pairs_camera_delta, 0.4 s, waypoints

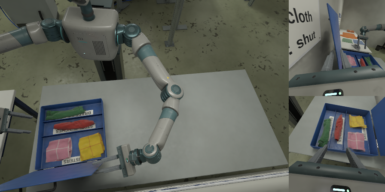R -677 168 1040, 58 27 77, 18 88 -44, 80. L -213 320 792, -95 29 13, -26 -95 18, 27. Base. Camera 2045, 4 -45 -89

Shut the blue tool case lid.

R: position x=+0 y=+0 z=+0 | L: position x=-5 y=+0 z=-1 rotation rx=-0.2 ry=-0.3 rz=+0.2 grip=-6 | base forward=+0 left=+0 turn_left=+0.0
